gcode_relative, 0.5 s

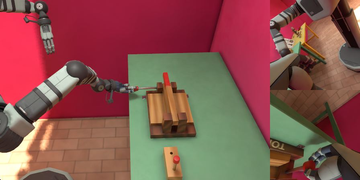R 677 -174 71, 77 -64 2, 39 44 -81, 16, tips 13 24 105, 21 53 105, 5 52 105, -8 36 47. L 462 262 217, -6 3 -100, 37 93 0, 73, tips 12 4 105, 18 -82 106, 3 -82 106, -11 -83 102. Base. Camera 80 -795 892, 50 52 -70, 71 -70 -1

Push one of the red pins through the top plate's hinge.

T1 G91 G1 X16.4 Y-15.8 Z0.8 A0.0 B0.0 C0.0 S1.1
T2 G91 G1 X0.0 Y0.0 Z0.0 A0.0 B0.0 C0.0 S73.2
